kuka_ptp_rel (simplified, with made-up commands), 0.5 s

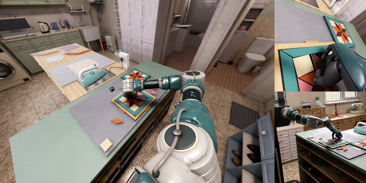R joints 55 77 -71 114 39 -76 88, 489 -388 37, -1 -1 -100, 73 -68 0, 16, tips 17 26 107, 17 70 107, 6 44 63, -10 43 56, -22 41 51. Torso joints 729. Base. Head -48 44. Camera 107 -67 574, 48 -54 -70, -75 -66 0

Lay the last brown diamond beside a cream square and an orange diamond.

PTP_REL {A1 -0.81, A2 -0.51, A3 -0.32, A4 -0.35, A5 -0.85, A6 -0.12, A7 1.51}
GRIP(1.5)
